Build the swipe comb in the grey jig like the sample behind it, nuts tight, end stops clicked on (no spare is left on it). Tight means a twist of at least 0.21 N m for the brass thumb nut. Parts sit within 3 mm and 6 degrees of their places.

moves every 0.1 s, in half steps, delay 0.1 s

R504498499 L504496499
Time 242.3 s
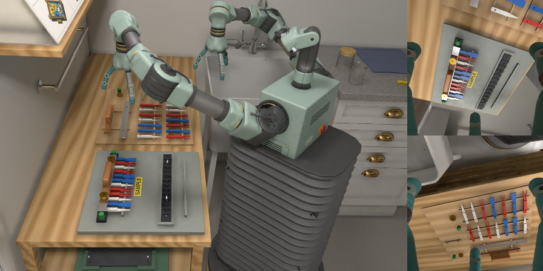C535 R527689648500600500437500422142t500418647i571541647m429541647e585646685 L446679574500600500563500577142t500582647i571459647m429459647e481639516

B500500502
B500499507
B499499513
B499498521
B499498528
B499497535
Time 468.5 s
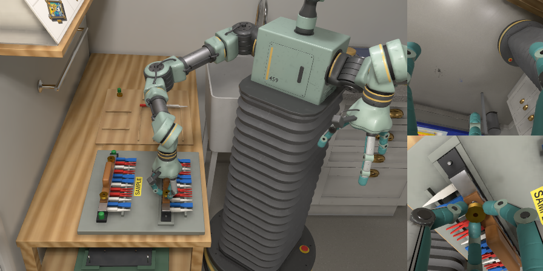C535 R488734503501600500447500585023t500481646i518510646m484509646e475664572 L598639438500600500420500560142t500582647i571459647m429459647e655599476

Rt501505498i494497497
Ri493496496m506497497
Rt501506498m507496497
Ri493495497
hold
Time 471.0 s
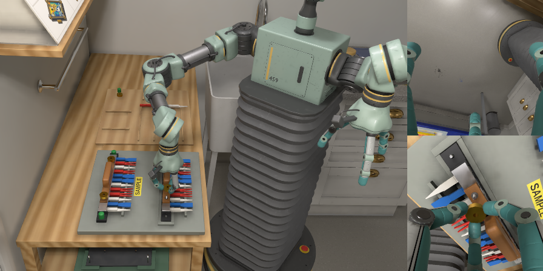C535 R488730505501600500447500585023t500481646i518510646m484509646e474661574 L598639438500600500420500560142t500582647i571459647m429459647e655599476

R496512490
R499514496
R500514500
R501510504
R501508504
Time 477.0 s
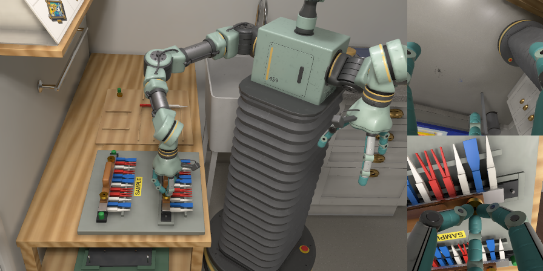C535 R487731502500600500438500422005t500489646i509505647m491505647e475651569 L598639438500600500420500560142t500582647i571459647m429459647e655599476

R501508504
R501516504500508500500
R501516504500546500500
R501510504500588500500e505534503
R501508504500626498500m499501500e504534501
R499508504500646498500i500502500e505538503
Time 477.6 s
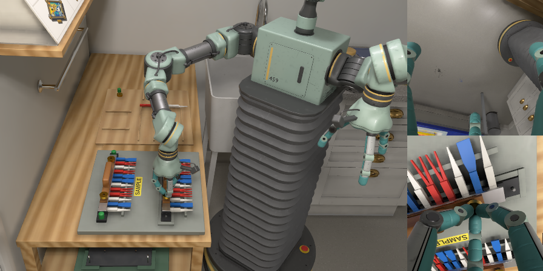C535 R487732502499600500426499433005t500489646i509504646m491505647e475653569 L599639438500600500420500560142t500582647i571459647m429459647e655599476

R499506504500654498500e505536503
R499506504500656500500i501502500
R499506504500656500500i501502501
R501506504500656500500t500499501m498500501
R501506504500656500500
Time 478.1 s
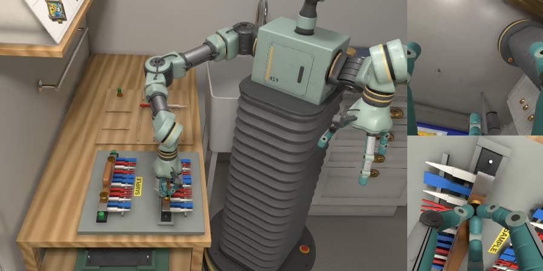C535 R487733502500600500403500523005t500489646i509505646m491506646e475659571 L599639438500600500420500560142t500582647i571459647m429459647e655599476

R501506504500656500500m498499501
R501506504500656500500
R501506504500656500500t500498501e511542504
R501508504500656500500m497499501
R501508504500658500500i502501501
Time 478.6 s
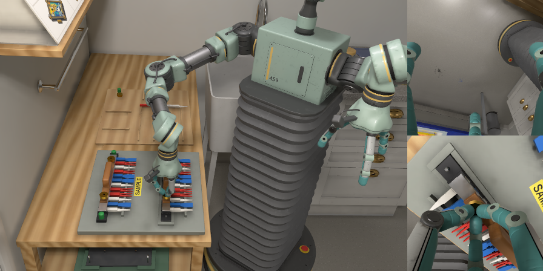C535 R487733502500600500467500594005t500490646i509506646m491506646e476664572 L599639438500600500420500560142t500582647i571459647m429459647e655599476

R501508504500658500500m497498501
R501508504500658500500t500497501
R501508504500656498500e510526498
R501508504500656498500e508516497
R500508502500656498500t500497502e504504497
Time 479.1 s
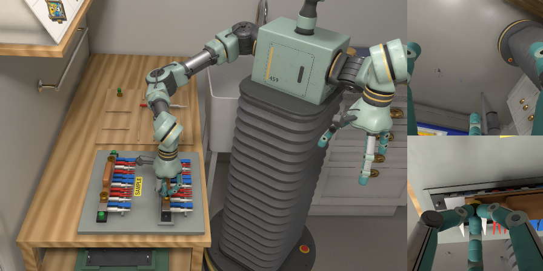C535 R487733503500600500563500578005t500490646i510505646m491506646e477670573 L599639438500600500420500560142t500582647i571459647m429459647e655599476

R500506502500656500500m496499502e505506495
R500508502500656500500i501502502e505506495
R501508504500656500500e506508497
R501508504500656500500e506508497
R501508504500656500500m497501501e506508497
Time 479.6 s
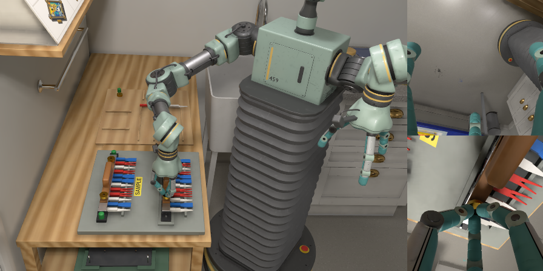C535 R487733502500600500599500488006t500489647i510505647m490504647e477670573 L599639438500600500420500560142t500582647i571459647m429459647e655599476

R499508504500656498500t500497501e504506497
R499508504500658498500e506510497
R499508504500658498500i501503501m498502501
R499508504500650500500i500504501
R501508504500612500500
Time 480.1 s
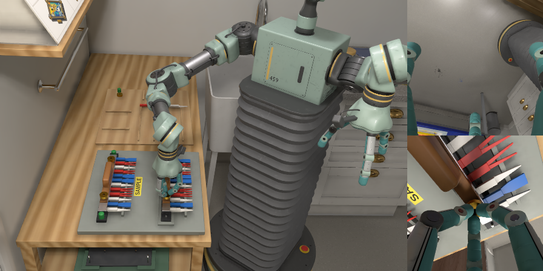C535 R487733502500600500543500410006t500489647i510504647m490504647e477671573 L599639438500600500420500560142t500582647i571459647m429459647e655599476

R501508504500568500500
Rm499503501
Ri500505501
hold
hold
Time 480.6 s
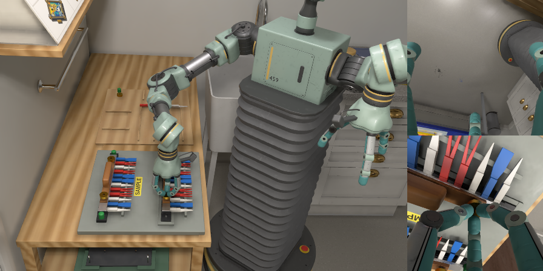C535 R487733502500600500495500400006t500489647i510505647m490504647e479674573 L599639438500600500420500560142t500582647i571459647m429459647e655599476

R501500504m499503501
R501492504500492500500m500504501
R501492504500452500500
R499492504500404500500
R499492504500364500500t500501500i501499500m500499500
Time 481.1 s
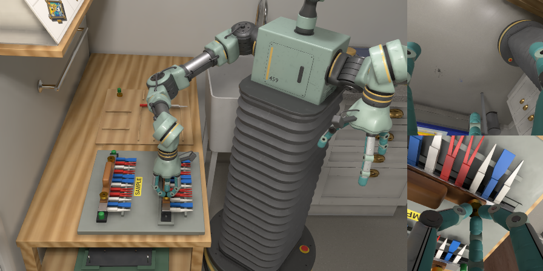C535 R487732502500600500505500400010t500487648i509509647m490508647e478673573 L598639438500600500420500560142t500582647i571459647m429459647e655599476

R499494504500344500500t500502499i500497499
R501496504500338500500i500497499m501498499
R500496502500336500500
R500498502500334500500
R500498502500334500500
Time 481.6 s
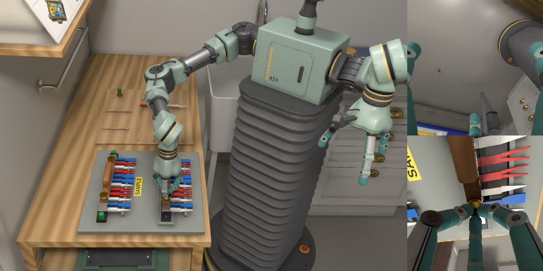C535 R487732503500600500587500451007t500489647i510506647m490506647e476666572 L599639438500600500420500560142t500582647i571459647m429459647e656599476

R500496502500332500500
R501496504500332500500
R501496504500332500500
R501498504500334500500
R498498502500334500500
